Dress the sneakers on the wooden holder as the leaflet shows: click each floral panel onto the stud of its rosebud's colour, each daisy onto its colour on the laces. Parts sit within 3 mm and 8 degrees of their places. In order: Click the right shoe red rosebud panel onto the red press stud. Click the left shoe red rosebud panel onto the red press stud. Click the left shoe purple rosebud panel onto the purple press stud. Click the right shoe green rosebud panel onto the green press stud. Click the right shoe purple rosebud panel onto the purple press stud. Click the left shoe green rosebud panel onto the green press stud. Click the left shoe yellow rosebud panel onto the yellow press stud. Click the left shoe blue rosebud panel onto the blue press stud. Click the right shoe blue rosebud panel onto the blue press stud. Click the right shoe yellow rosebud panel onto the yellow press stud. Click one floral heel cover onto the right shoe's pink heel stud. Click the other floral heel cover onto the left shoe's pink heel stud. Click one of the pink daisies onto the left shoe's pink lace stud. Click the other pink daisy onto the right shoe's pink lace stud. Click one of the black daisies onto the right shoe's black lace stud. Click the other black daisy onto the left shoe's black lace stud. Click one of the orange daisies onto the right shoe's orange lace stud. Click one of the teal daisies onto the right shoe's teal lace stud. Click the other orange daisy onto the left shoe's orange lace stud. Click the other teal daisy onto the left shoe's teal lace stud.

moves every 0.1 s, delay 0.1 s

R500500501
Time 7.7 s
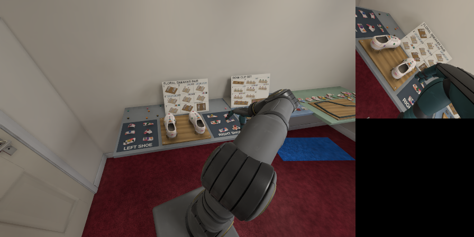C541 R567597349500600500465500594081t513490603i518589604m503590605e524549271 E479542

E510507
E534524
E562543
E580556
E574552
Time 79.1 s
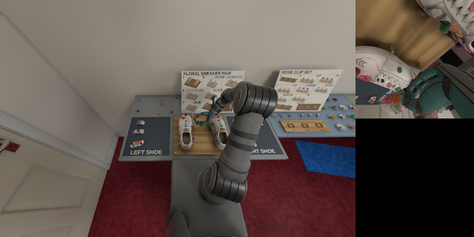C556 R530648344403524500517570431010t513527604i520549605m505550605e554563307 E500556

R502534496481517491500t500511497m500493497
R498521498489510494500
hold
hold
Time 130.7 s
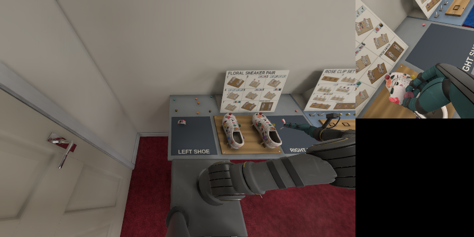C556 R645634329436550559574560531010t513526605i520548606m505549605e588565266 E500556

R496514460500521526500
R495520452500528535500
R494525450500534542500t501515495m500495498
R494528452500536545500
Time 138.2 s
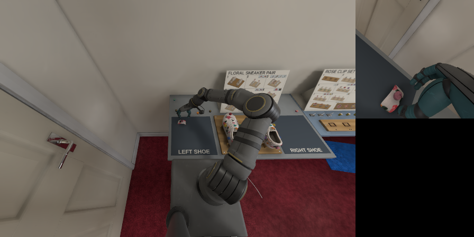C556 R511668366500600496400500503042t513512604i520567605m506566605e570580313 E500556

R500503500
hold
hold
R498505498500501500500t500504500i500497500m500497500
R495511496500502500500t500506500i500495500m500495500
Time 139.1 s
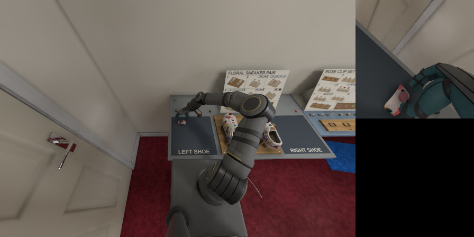C556 R509674365500600496400501505031t513518605i520561605m506561605e569582315 E500556

R500508499t500504500i500495500m500495500
Rt499504500i500495500m500495500
Rt499504500i500495500m500495500
Rt500504500i500495500m500495500
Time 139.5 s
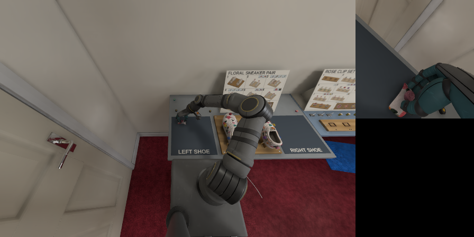C556 R509677365500600496400500505020t513522605i520555605m506555605e569584315 E500556

Rt500505500i500495500m500495500
Rt500505500i500495500m500495500
Rt500500499i500495500m499500500
Rt500503499i500499500m499498499
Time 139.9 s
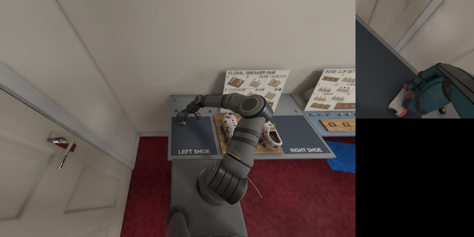C556 R509677365500600496400500505013t513525605i520550606m506551606e569584315 E500556

Rt501508498i499498499m499496498
Rt501514496i499497498m500494497
Rt501512497m500495498
R500497500499502501500i499495498m500494498
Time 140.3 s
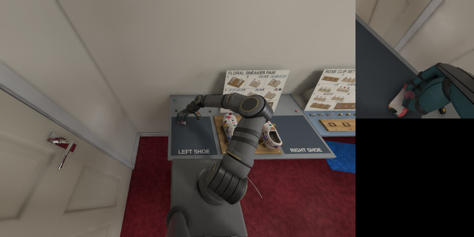C556 R509677365500600496400500505011t513526604i520550605m505550605e569584315 E500556

R501486500495507501500
R503472500489514502500
R507455499481523502500
R512445496474532504500m500494497
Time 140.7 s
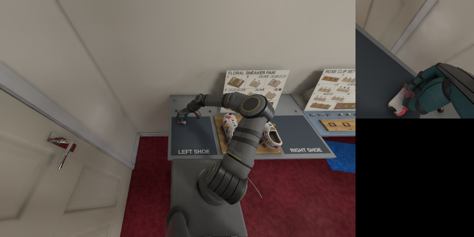C556 R509671364498599489401500515011t513526604i520550605m505550606e569579313 E500556

R516441493469539505500t500512496i499494498
R521443489465542506500t500513496m500493497
R524449486464543507500t500514496
R528455483463543508500
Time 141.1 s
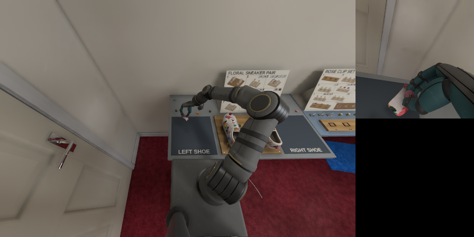C556 R514652361481589459417508555011t513527604i520550605m506550605e569568304 E500556

R531463480462543509500i498494498
R533468477462543510500
R535474475462542511500
R536478473462541512500
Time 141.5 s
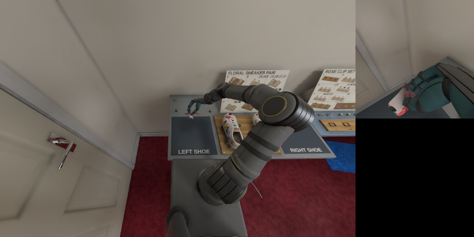C556 R523638353447564444451531581011t513527604i520550605m506550606e570559292 E500556

R537483472461540513500
R537487470461540515500
R536490469461539516500
R536492468461538517500
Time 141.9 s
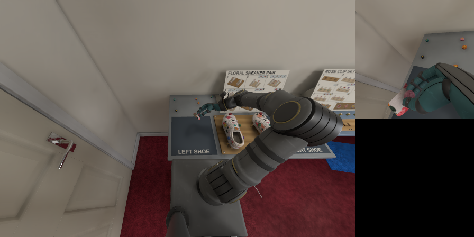C556 R534631344415529456483563576011t513527604i519550605m506550606e569554282 E500556

R536494468461537518500
R536496467462536520500
R535499466462535522500
R534501466462535523500
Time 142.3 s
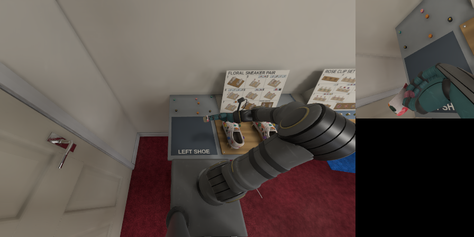C556 R546628334400496493493589546011t513527604i519550605m506550606e568551276 E500556

R534503465462533525500
R534504465462533527500
R534507464463531529500e516505483
R534509464463530531500
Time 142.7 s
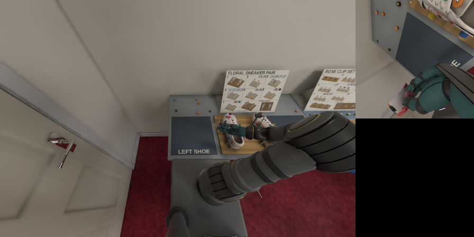C556 R558629324412474540476597509011t513527604i519550605m506550606e570552270 E500556

R534512464465529533500
R534515464466528535500
R534521465467527537500
R535527465468525540500
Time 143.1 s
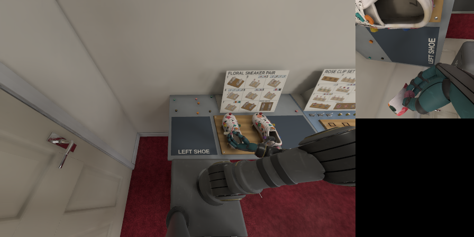C556 R570633313444470577440579487011t513527604i519550605m506550606e578556265 E500556

R534536467470524542500
R532544470472522543500
R525553477475520540500e543552487
R519556485479516536500
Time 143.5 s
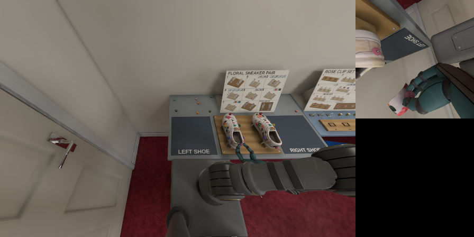C556 R582643303477480595410541487011t513527604i519550605m506550606e589565262 E500556

R511549494485512528500
R506538501490508520500
R502522504
R500510503497502504500t499513496m499492496
